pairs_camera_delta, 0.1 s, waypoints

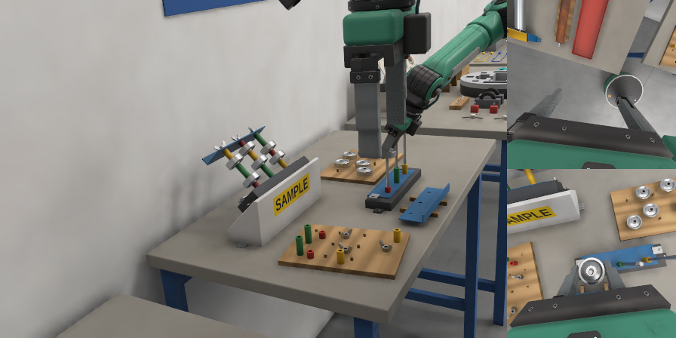R 357 -50 1470, -31 79 53, 53 -32 78, 48. L 137 -43 573, 10 94 32, 43 -33 84, 110. Base. Camera 611, -10 -94 -32

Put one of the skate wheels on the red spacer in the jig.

R: position x=+8 y=+71 z=+24 rotation rx=-0.2 ry=-0.3 rz=-0.1 grip=-10 | L: position x=+0 y=-1 z=+0 rotation rx=+0.0 ry=+0.0 rz=+0.1 | base forward=+0 left=+0 turn_left=+0.0
